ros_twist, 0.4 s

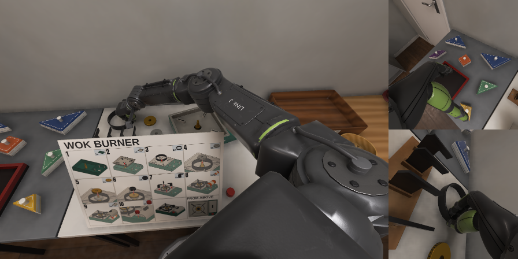R 694 -125 23, 22 -22 -95, 72 69 0, 0, tips 15 38 125, 24 52 126, 7 52 126, -10 40 66, -22 39 60. L 615 332 321, -4 -41 -91, -84 -48 25, 96, tips 15 12 123, 21 -106 124, 4 -106 125, -13 -107 122, -28 -104 102. Base. Head -36 51. Camera 87 -43 615, 51 -37 -78, -59 -81 0

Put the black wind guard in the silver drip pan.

right_twist: {linear: {x: 0.000, y: -0.001, z: 0.005}, angular: {x: 0.00, y: 0.00, z: 0.00}}
right_gripper: {position: 0.000}
right_thumb: {thumb_x: 0.015, thumb_y: 0.094, thumb_z: -0.066}
right_index: {index_x: -0.017, index_y: -0.052, index_z: -0.029}
right_middle: {middle_x: -0.006, middle_y: -0.047, middle_z: -0.032}
right_ring: {ring_x: 0.000, ring_y: -0.001, ring_z: -0.011}
right_little: {little_x: 0.002, little_y: 0.000, little_z: -0.008}
left_twist: {linear: {x: 0.000, y: 0.000, z: 0.000}, angular: {x: 0.00, y: 0.00, z: 0.00}}
left_gripper: {position: 0.096}
left_thumb: {thumb_x: 0.000, thumb_y: 0.000, thumb_z: 0.000}
left_index: {index_x: 0.000, index_y: 0.000, index_z: 0.000}
left_middle: {middle_x: 0.000, middle_y: 0.000, middle_z: 0.000}
left_ring: {ring_x: 0.000, ring_y: 0.000, ring_z: 0.000}
left_little: {little_x: 0.000, little_y: 0.000, little_z: 0.000}
cmd_vel: {linear: {x: 0.000, y: 0.000}, angular: {z: 0.000}}
head: {pan: 0.00, tilt: 0.00}
